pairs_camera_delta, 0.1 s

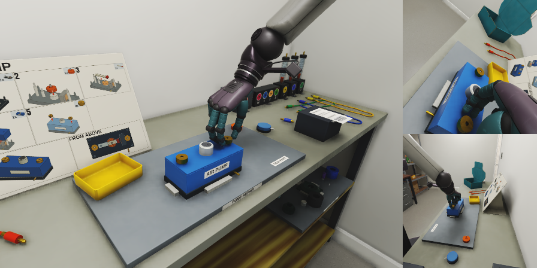R 63 7 598, -5 89 45, -79 24 -57, 31, tips 14 24 125, 24 70 126, 6 70 125, -10 40 64, -21 40 57. Camera 369, 5 -89 -45

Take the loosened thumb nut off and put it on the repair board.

position x=+1 y=+0 z=+0 rotation rx=-1.7 ry=+31.3 rz=+15.5 grip=-1 thumb thumb_x=+0 thumb_y=+0 thumb_z=+0 index index_x=+0 index_y=+0 index_z=+0 middle middle_x=+0 middle_y=+0 middle_z=+0 ring ring_x=+0 ring_y=+0 ring_z=+2 little little_x=+0 little_y=+0 little_z=+1
